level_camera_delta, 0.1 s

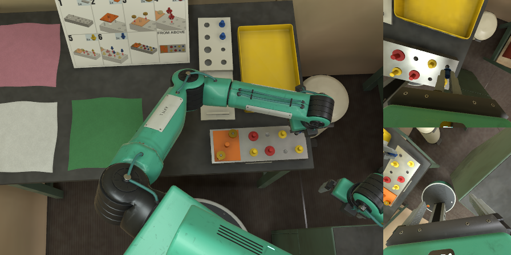R 413 1127 91, 0 100 0, 82 0 -57, 110. L 355 1273 333, 1 100 -1, 99 -1 15, 12. Base. Camera 2221, 0 97 26, 100 0 0

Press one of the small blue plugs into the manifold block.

R500500500500500500500 L500505499500500500488 B500500500
